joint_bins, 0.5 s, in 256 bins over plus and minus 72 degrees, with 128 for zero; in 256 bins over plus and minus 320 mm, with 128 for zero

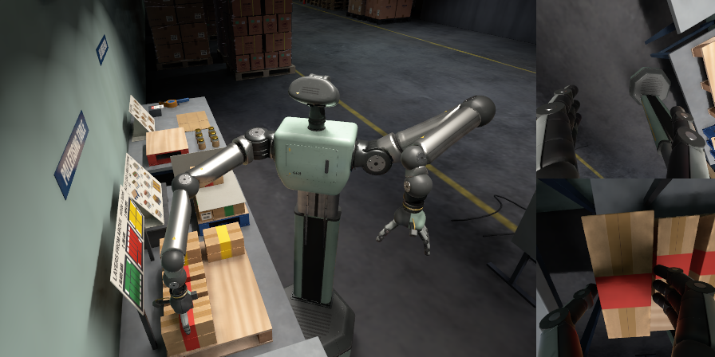R joints 82 37 -110 60 -66 6 -98, 615 -359 244, -1 0 -100, -83 -56 1, 79, tips 0 -49 145, 23 48 147, 0 47 147, -23 47 147. L joints 4 127 9 141 -66 32 -121, 332 354 551, 0 0 -100, 0 -100 0, 126, tips 0 76 145, 23 -74 147, 0 -74 147, -23 -74 147. Torso joints 862. Base. Camera 1247 195 1364, -79 -26 -55, -30 95 -3

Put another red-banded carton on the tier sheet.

126 127 128 125 130 128 127 155 128 129 128 128 127 128 128 127 128 128 127 128 128 128 128 128 128 128 128 255 128 128 128 128 128 128 128 128 128 128 128 128 128 128 128 128
